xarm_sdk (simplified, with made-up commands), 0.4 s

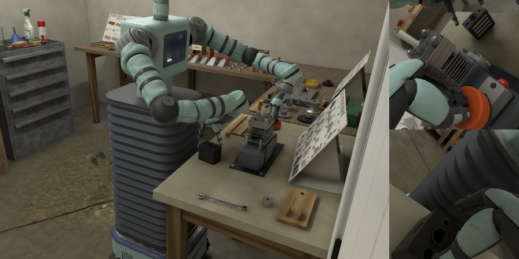R 319 -124 94, 0 0 -100, -98 20 0, 81, tips 13 -11 103, 18 89 104, 3 90 106. L 504 109 142, 0 0 -100, 17 99 0, 19, tips 12 -23 104, 17 -54 105, 3 -56 105. Base. Camera 827 -1275 694, -41 82 -41, 89 46 3
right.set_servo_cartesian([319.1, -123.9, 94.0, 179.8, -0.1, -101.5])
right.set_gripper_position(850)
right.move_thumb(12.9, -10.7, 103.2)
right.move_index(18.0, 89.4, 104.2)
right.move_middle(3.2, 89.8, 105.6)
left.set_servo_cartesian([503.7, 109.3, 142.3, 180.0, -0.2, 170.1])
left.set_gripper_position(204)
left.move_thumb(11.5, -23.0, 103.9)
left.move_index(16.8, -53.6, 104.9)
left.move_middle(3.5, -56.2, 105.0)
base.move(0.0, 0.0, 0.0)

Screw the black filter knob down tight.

right.set_servo_cartesian([319.2, -124.2, 93.9, 179.8, -0.1, -101.5])
right.move_thumb(12.9, -11.0, 103.3)
right.move_index(18.0, 89.5, 104.3)
right.move_middle(3.2, 90.0, 105.6)
left.set_servo_cartesian([506.2, 108.1, 142.7, 180.0, -0.2, 169.6])
left.set_gripper_position(229)
left.move_thumb(11.5, -22.0, 104.0)
left.move_index(16.5, -55.4, 105.3)
left.move_middle(3.7, -58.0, 105.2)
